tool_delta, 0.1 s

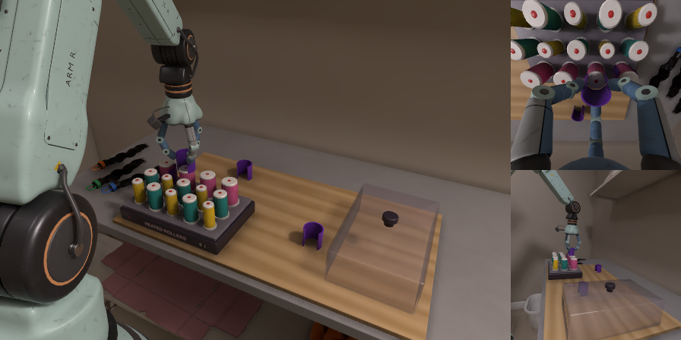R -168 421 781, 0 100 0, -54 0 84, 39, tips 0 -27 146, 24 14 146, -24 14 146. Base. Camera 578, 0 51 86, 100 0 0

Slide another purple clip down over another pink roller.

R500500520500500500485t500508498i491495497m509494496
